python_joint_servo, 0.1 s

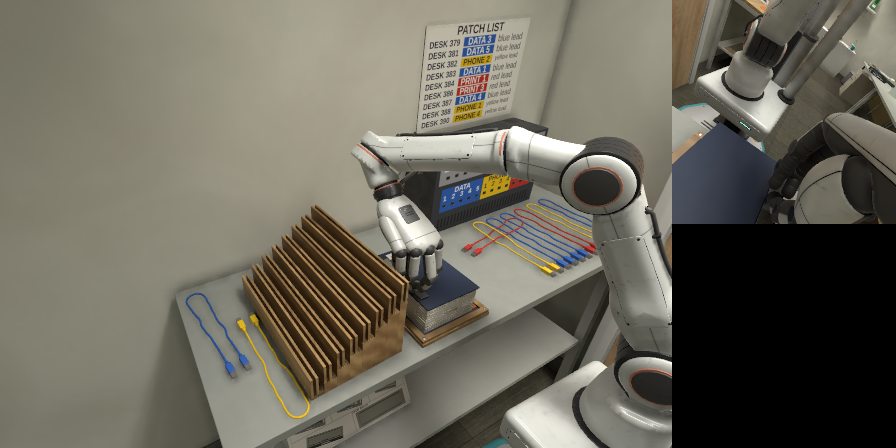R joints -27 24 80 -45 147 146, 444 231 127, -2 -2 -100, -100 -6 3, 7, tips 20 55 175, 33 83 178, 9 84 178, -14 57 94, -30 56 84. Torso joints 345. Base. Camera -99 696 705, 76 -37 -53, -45 -89 -1
arm.servo_j([-0.471, 0.413, 1.396, -0.779, 2.561, 2.546])
arm.gripper.move(0.007)
arm.move_thumb(0.020, 0.055, 0.175)
arm.move_index(0.033, 0.083, 0.178)
arm.move_middle(0.009, 0.084, 0.178)
arm.move_ring(-0.014, 0.057, 0.094)
arm.move_little(-0.030, 0.056, 0.084)
torso.move(0.345)
base.move(0.000, 0.000, 0.000)

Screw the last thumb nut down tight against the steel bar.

arm.servo_j([-0.454, 0.410, 1.410, -0.717, 2.518, 2.601])
arm.gripper.move(0.020)
arm.move_thumb(0.024, 0.042, 0.178)
arm.move_middle(0.009, 0.083, 0.178)
